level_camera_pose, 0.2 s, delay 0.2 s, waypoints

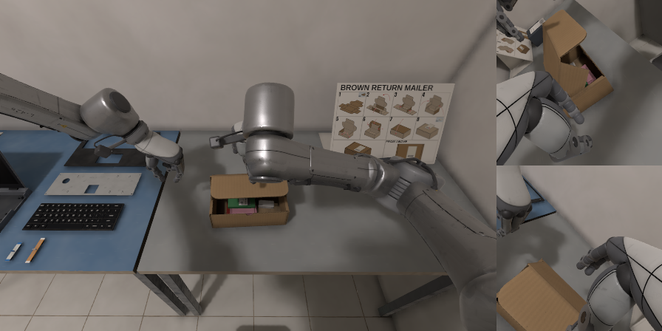R -9 407 388, 1 100 -3, -25 3 97, 95, tips 10 -4 134, 26 107 136, 7 106 135, -11 44 71. L -226 500 414, -14 99 -1, -99 -14 -5, 9, tips 16 -32 134, 17 -69 135, 7 -47 80, -11 -43 71. Base. Head 0 47. Camera 659, 0 73 68, 100 0 0
R498602347501600497475503597095t500500500i500500500m500500500r500500500 L443625353486599499401486495009t500500500i500500500m500500500r500500500 B500500500 E500500

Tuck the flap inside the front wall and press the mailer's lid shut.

R498607349502600497474503596094i501498500r500500499 L443625353486599499401486495010t500501501 B500500499 E498500
